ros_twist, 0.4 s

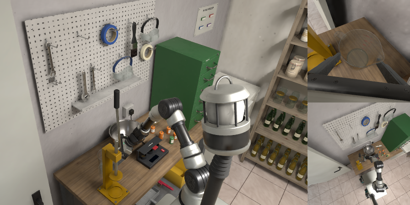R 605 32 94, 39 50 -77, 78 -62 0, 128. Camera -279 794 1319, 51 -66 -55, -75 -66 9

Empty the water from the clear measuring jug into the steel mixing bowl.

twist: {linear: {x: 0.034, y: 0.046, z: -0.083}, angular: {x: 0.00, y: 0.00, z: 0.00}}
gripper: {position: 0.128}
